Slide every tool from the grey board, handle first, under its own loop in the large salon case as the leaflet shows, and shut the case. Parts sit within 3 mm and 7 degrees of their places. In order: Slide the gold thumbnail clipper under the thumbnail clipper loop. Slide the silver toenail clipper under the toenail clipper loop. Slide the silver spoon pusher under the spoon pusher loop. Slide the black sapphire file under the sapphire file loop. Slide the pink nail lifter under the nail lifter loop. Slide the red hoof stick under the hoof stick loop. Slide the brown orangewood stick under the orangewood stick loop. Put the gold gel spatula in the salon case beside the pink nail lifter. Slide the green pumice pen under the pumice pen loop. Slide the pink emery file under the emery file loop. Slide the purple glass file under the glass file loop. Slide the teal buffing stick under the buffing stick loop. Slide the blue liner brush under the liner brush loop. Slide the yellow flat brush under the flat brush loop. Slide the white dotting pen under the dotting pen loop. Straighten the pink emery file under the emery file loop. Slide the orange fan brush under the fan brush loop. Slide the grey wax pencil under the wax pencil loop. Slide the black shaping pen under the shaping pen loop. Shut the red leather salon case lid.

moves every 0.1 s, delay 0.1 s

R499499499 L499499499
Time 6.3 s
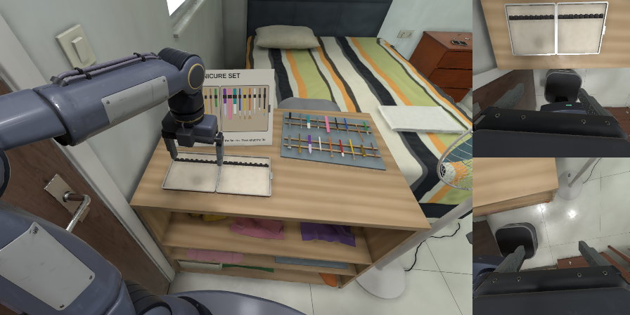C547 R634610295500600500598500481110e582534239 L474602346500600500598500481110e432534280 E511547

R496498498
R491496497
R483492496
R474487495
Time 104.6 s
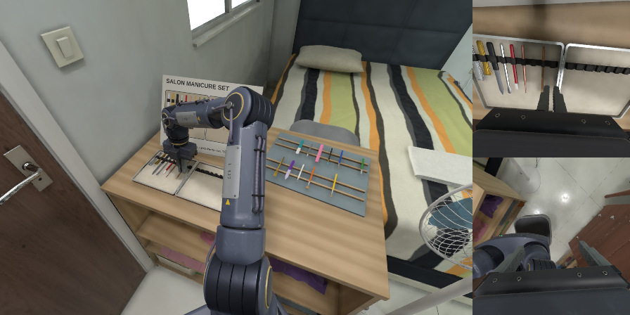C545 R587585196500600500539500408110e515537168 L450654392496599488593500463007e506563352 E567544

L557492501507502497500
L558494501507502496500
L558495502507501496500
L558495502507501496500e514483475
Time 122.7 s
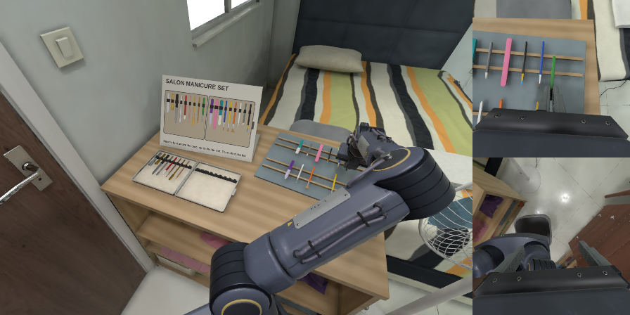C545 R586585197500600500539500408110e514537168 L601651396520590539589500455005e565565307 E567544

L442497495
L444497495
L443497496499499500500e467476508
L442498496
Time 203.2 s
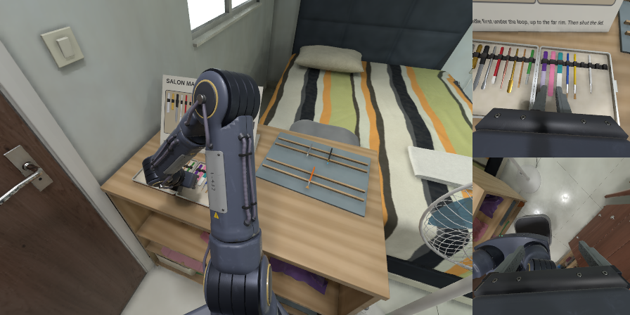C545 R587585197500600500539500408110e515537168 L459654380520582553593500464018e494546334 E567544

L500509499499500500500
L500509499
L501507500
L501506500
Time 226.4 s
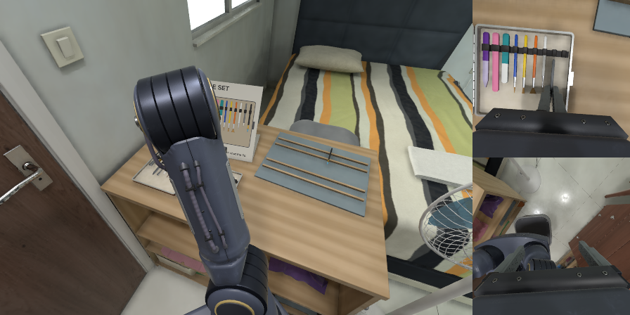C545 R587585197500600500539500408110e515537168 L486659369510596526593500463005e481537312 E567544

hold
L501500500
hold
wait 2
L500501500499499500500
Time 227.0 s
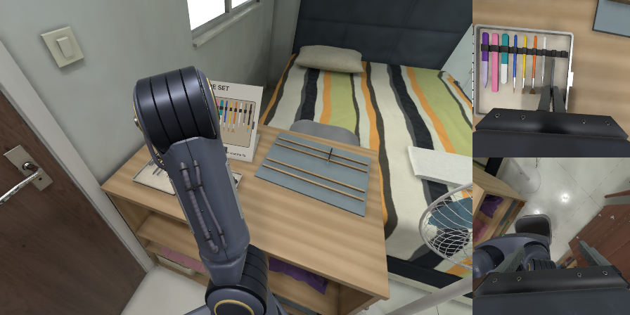C545 R587585197500600500539500408110e515537168 L486659369510596526593500463005e480537312 E567544

L500503501
L501502501500499500500
L501500502
L501499503
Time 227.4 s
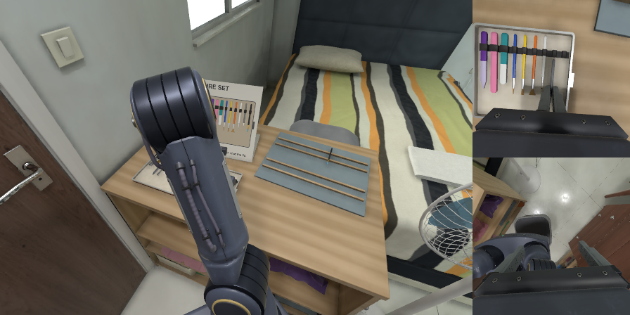C545 R587585197500600500539500408110e515537168 L486660370510596525593500464005e479537313 E567544

L502500505
L504500508
L505500511
L505499514
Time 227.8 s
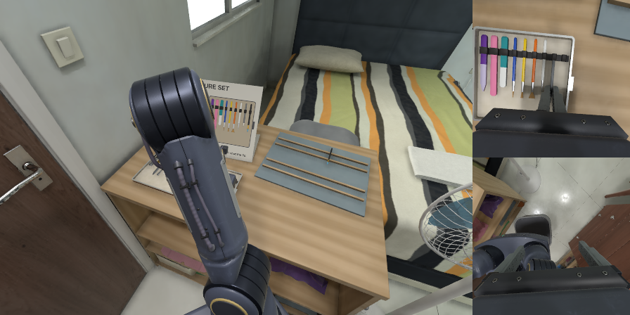C545 R587585197500600500539500408110e515537168 L487660372510596525593500464005e478538315 E567544

L506499515
L506499514
L505499511
L503499506
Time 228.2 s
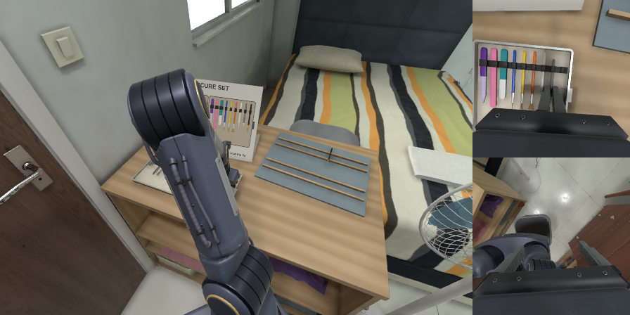C545 R587585197500600500539500408110e515537168 L489660378510596525593500464005e476540318 E567544

L501499502
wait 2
L500500499500500500510
L500500499500500500505
hold
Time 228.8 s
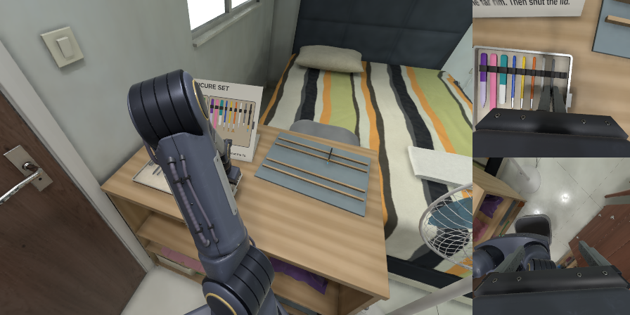C545 R587585197500600500539500408110e515537168 L490660380510596525593500464005e475541319 E567544

hold
L500496500
L500491500
L505487496
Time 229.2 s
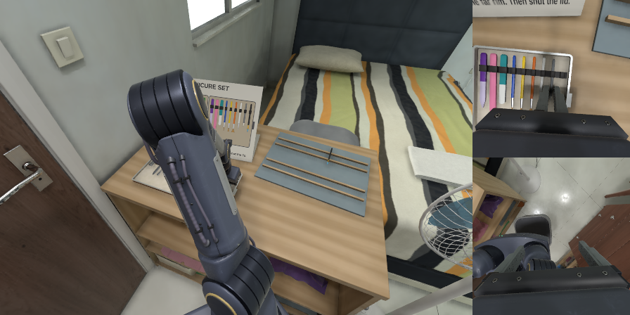C545 R587585197500600500539500408110e515537168 L490660379510596525593500464010e476541319 E567544

L512487489
L524489481
L535490475
L544491473499501500500
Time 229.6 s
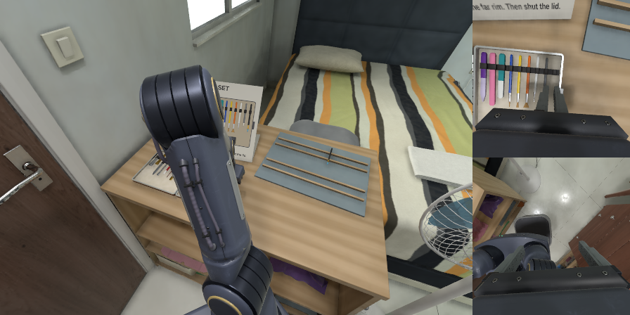C545 R587585197500600500539500408110e515537168 L495655376510596525593500464010e484536314 E567544

L548493474e540491480
L551494476500502500500e533494481
L553494480500502500500
L554495485
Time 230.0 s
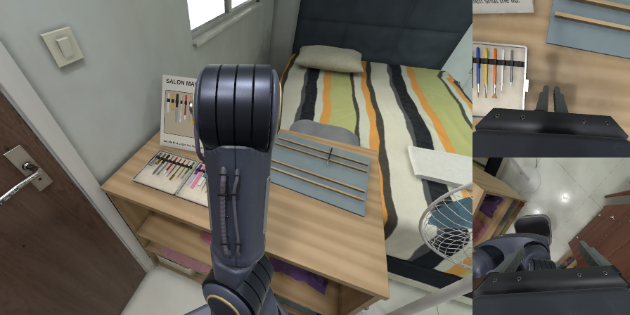C545 R587585197500600500539500408110e515537168 L514652366509596525593500463010e501532306 E567544

L554496490499501500500
L556496496
L556496502500502499500
L556496508499502499500
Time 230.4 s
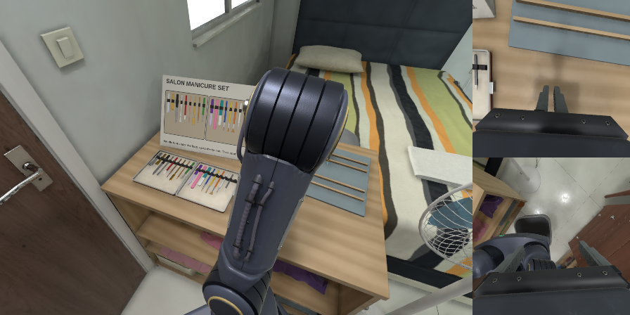C545 R587585197500600500539500408110e515537168 L536650361509597524592501461010e516533301 E567544

L554496514499502499500
L553497521
L549498526500502499500
L547498533
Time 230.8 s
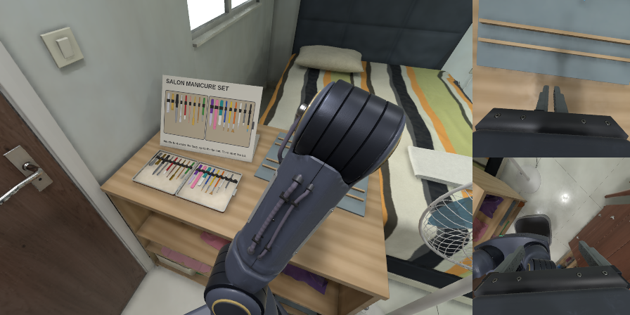C545 R587585197500600500539500408110e514537168 L558650366510597523591501459010e531537302 E567544

L543498538500502500500e534524519
L539498543e532527523
L535499545e527529527
L531499547500501499500e522531531
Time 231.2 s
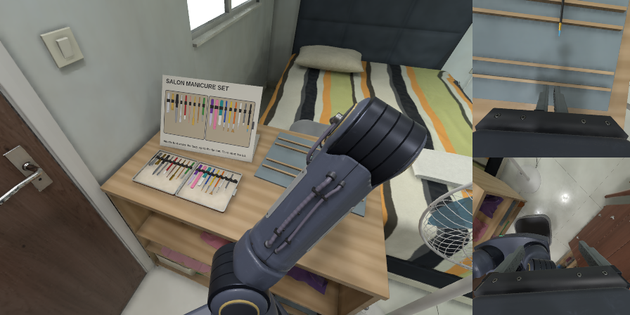C545 R587585197500600500539500408110e514537168 L576649381509597522590501457010e545547309 E567544

L527500549e519533533
L523500548500501499500e515534533
L517501540500501499500
L511501530
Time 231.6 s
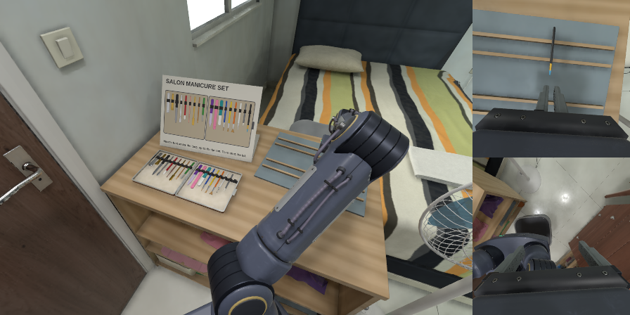C545 R587585197500600500539500408110e514537168 L588650400510597521590500456010e554561322 E567544

L506501520
L503500511
hold
hold
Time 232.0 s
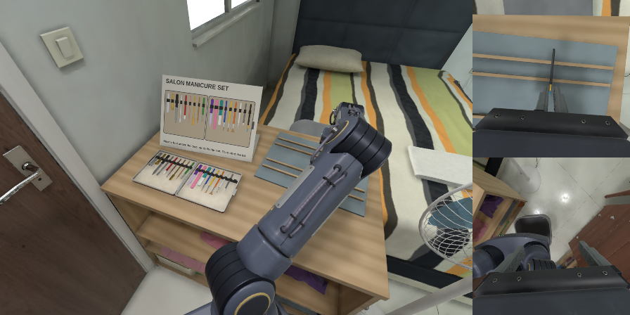C545 R586585197500600500539500408110e514537168 L592651409511597521590500456010e555568330 E567544

L499499499
hold
L499502500501501500507
L500506502
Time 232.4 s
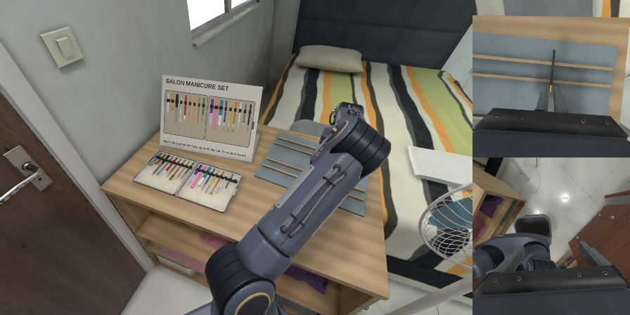C545 R586585197500600500539500408110e514537168 L592651410511597521590500456010e555568330 E567544

L500511502
L500512502
L500510501
L500507500
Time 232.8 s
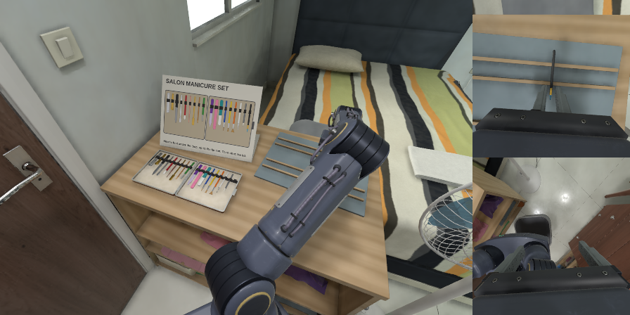C545 R586585197500600500539500408110e514537168 L592655411511597522589500455017e556570331 E567544

L500504499
hold
hold
hold
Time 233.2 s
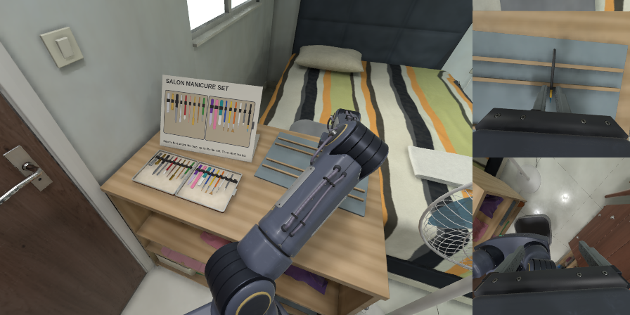C545 R586585197500600500539500408110e514537168 L592657411511597522589500455017e556572331 E567544

hold
hold
hold
L499499499
hold
hold
hold
L499499499500500500483
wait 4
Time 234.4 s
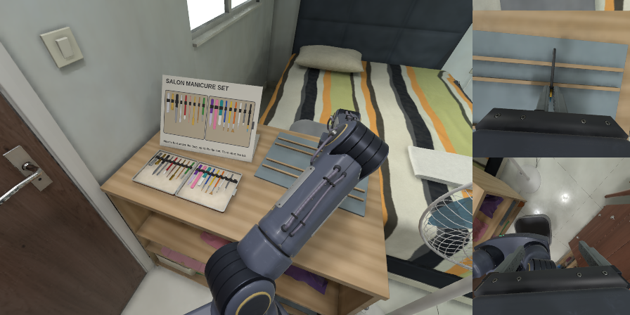C545 R586585197500600500539500408110e514537168 L592657411511597522589500455005e556571331 E567544

hold
L499495500
L499490500
L494487497
L486487493
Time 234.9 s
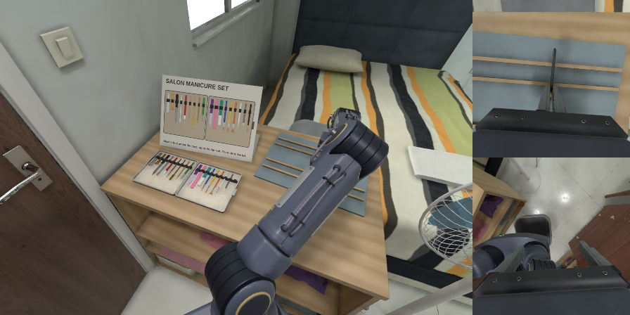C545 R586585197500600500539500408110e514537168 L592656411511597522589500455005e556571331 E567544

L474489488
L464491483499499501500
L455493479
L451495478499499501500e478470486
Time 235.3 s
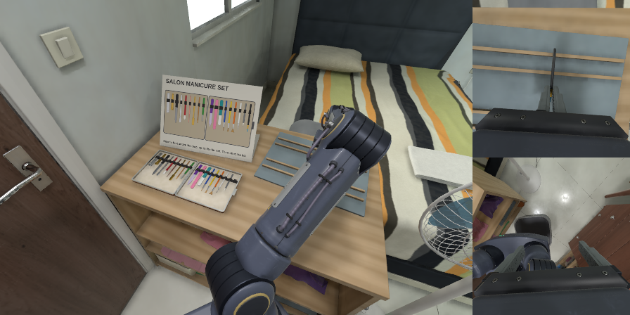C545 R586585197500600500539500408110e514537168 L583652406511597522589500455005e551562327 E567544

L450496477e476472487
L450497477499499500500e473474488
L451497477499499500500
L450498477499499501500
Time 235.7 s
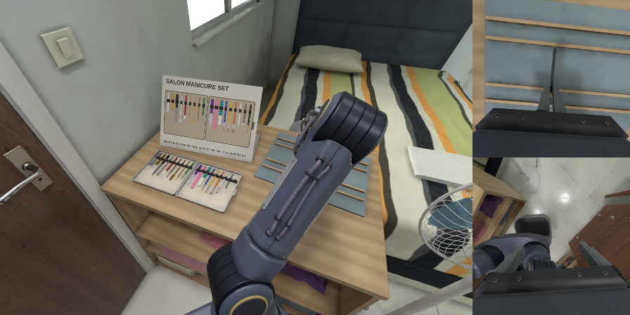C545 R587585197500600500539500408110e514537168 L563650398510597521590500456005e541550322 E567544

L450498478
L450499477499499501500
L450499477
L451500478
